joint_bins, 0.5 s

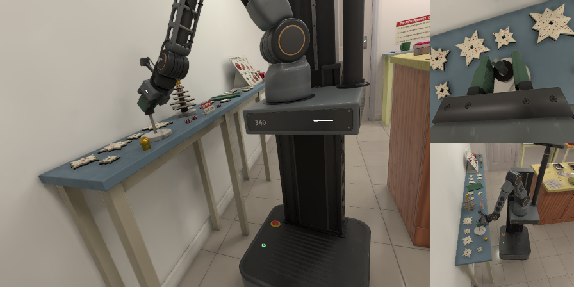R joints 48 20 132 -122 39 -29, 293 -405 983, 5 -85 -53, -100 -6 0, 30. Torso joints 514. Base. Camera 752 226 1042, -74 -60 -32, -57 80 -20

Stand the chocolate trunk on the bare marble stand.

128 137 128 119 133 140 79 128 128 128 128
